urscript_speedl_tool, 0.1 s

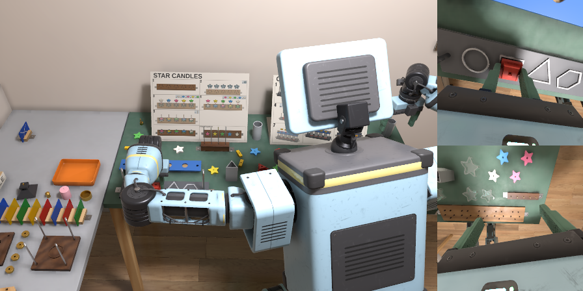R 668 911 1090, 0 100 -1, 97 0 24, 110. L -225 1131 978, 0 100 -1, 100 0 -1, 37. Base. Camera 1164, 1 68 73, 100 -1 0

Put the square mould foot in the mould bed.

speedl(in_tool([0.000, 0.000, 0.000, 0.00, 0.00, 0.00]), a=5) # right
rq_move(0) # right
speedl(in_tool([0.000, 0.002, 0.017, 0.00, 0.00, 0.00]), a=5) # left
rq_move(193) # left
set_base([0.000, 0.000, 0.00])
